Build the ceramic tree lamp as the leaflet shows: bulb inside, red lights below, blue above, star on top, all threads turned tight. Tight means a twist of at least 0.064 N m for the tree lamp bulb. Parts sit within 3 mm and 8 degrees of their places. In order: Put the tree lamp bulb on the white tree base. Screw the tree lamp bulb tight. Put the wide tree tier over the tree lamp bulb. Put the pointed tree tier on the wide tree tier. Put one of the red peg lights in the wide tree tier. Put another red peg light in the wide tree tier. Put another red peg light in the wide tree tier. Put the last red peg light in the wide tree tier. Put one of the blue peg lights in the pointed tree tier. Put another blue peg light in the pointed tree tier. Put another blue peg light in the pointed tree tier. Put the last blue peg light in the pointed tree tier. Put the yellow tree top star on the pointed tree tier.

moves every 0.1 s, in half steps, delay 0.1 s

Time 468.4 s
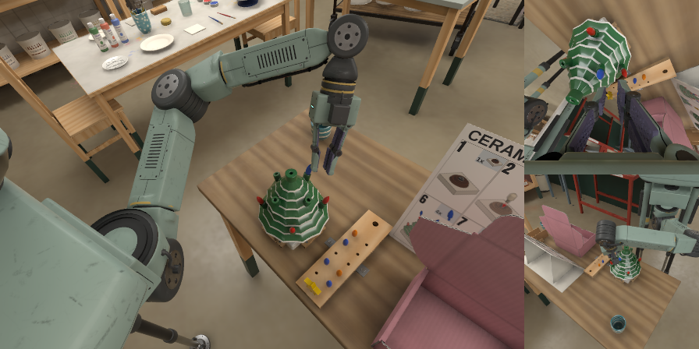C551 R524615343481590460598520497019e448585376

R531558426519532482500
R530558429519532482500
R530560432517532483500e543512494
R528564433517532483500e546514492
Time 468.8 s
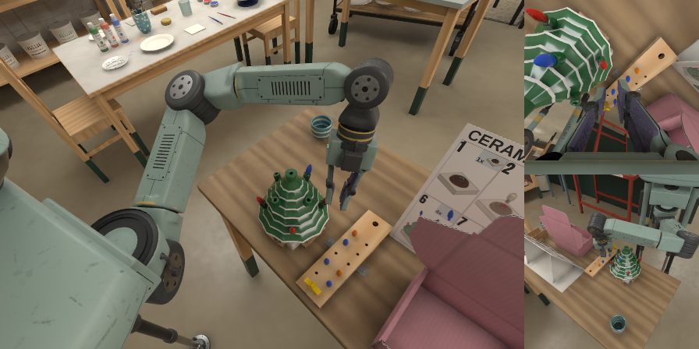C551 R530627328485596476597509477019e456586375

R525566445519532482500e539514492
R517564461517532483500
R511558477517532483500
R506546491517530483500
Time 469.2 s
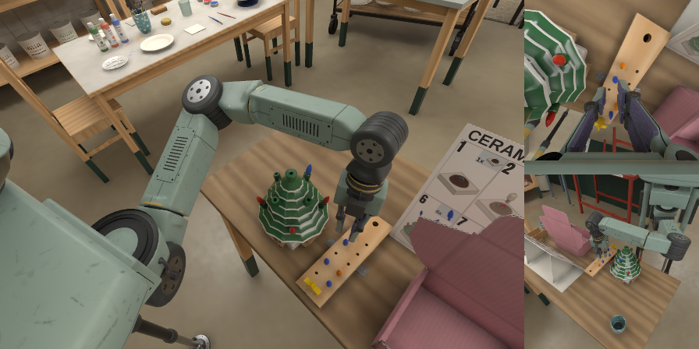C551 R535641318493599492589503455019e464589373

R502530499514524485500
R500514500
hold
R500498500500500500500
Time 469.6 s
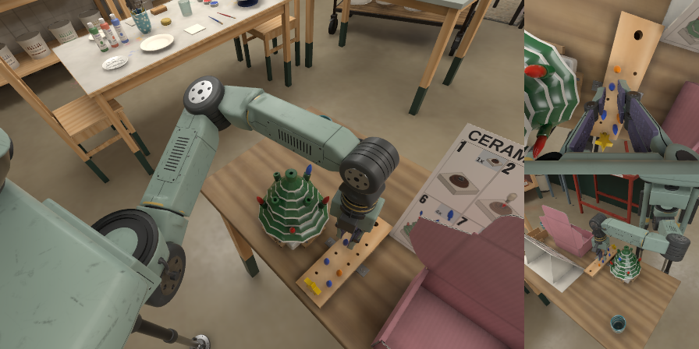C551 R535646317500600500583500444019e465590373

hold
R500506500
R501520502
R500530500
